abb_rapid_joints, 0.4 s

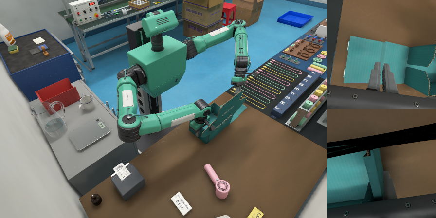R joints 99 33 -102 113 -86 81 -102, 511 -100 35, 1 0 -100, 1 -100 0, 9. L joints 122 72 -122 129 92 -52 59, 504 262 95, 35 -38 -86, -1 -92 40, 6. Torso joints 513. Base. Camera 912 -649 931, -55 42 -72, 65 76 -5
T_ROB_R: MoveAbsJ [98.9,33.4,-101.8,112.6,-86.4,80.8,-102.4], vmax, fine, tool0;
T_ROB_R: g_MoveTo 8.9;
T_ROB_L: MoveAbsJ [122.2,71.7,-122.4,128.7,92.2,-52.0,59.1], vmax, fine, tool0;
T_ROB_L: g_MoveTo 5.9;
Set_torso [513.0];
Set_base [0.0,0.0,0.0];

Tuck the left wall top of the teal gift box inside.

T_ROB_R: MoveAbsJ [98.7,33.4,-101.9,112.6,-86.5,80.7,-102.5], vmax, fine, tool0;
T_ROB_R: g_MoveTo 4.4;
T_ROB_L: MoveAbsJ [115.8,78.0,-123.5,107.9,129.3,-63.4,17.5], vmax, fine, tool0;
T_ROB_L: g_MoveTo 0.0;
Set_base [-0.1,0.0,0.0];
